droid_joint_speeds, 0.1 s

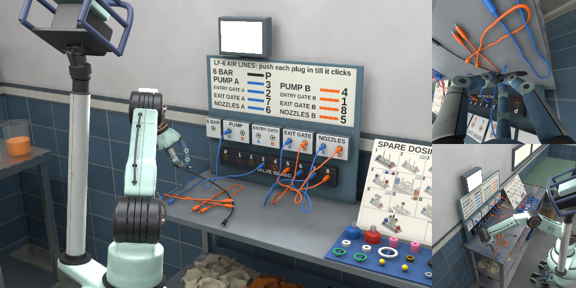R joints -50 43 61 -37 80 20, 467 386 982, 30 -39 -87, 76 64 -3, 5, tips 0 -22 145, 4 1 148, -5 0 148. Torso joints 230. Base. Camera -728 -995 1677, 67 67 -32, 70 -71 -3

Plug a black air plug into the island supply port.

[0.00, -0.19, 0.47, -0.40, -0.71, -1.23, 0.65, 0.000, 0.000, 0.000, 0.000, 0.000, 0.000, 0.000, 0.000, 0.000, 0.000, 0.000, 0.000, 0.00]
